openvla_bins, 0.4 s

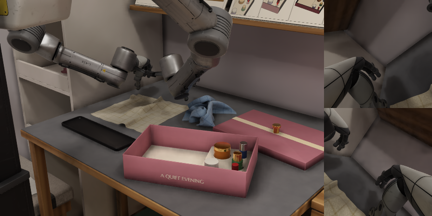R 97 -67 1609, 19 70 69, 35 -70 62, 60, tips 12 13 134, 26 89 136, 7 89 135, -11 43 71. L -77 -111 1735, 1 65 76, -36 71 -61, 60, tips 12 -13 134, 26 -89 135, 6 -89 135, -11 -44 71. Base. Camera 595, -3 -93 -37

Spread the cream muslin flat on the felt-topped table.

129 148 135 128 128 128 147 128 128 128 128 128 128 128 128 128 128 128 128 129 147 135 128 128 128 147 128 128 128 128 128 128 128 128 128 128 128 128 128 128 128
